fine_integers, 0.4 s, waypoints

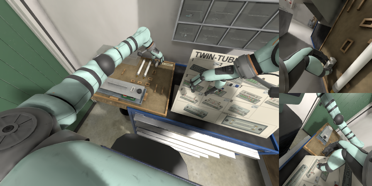R 359 -126 1144, 0 0 -100, 10 100 0, 32, tips 12 17 104, 20 62 105, 5 62 105. L 650 83 1010, 24 0 -97, 0 100 0, 16, tips 13 -26 103, 20 -55 105, 5 -55 105. Base. Head 18 52. Camera 96 22 1430, 53 19 -82, 31 -95 -2
35890,-12572,114416,-1506,-31363,-29,3243,1246,1679,10421,2008,6176,10490,527,6188,10528,64969,8274,100995,66,28990,46,1633,1306,-2582,10348,1990,-5476,10481,527,-5476,10507,0,0,0,3152,9081

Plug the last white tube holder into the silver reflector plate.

35880,-12559,114415,-1506,-31360,-6,3271,1257,1654,10422,2006,6182,10488,521,6109,10525,64978,8275,100987,69,28992,53,1091,1302,-2791,10398,1988,-5157,10501,530,-5057,10514,0,-9,0,3141,9076
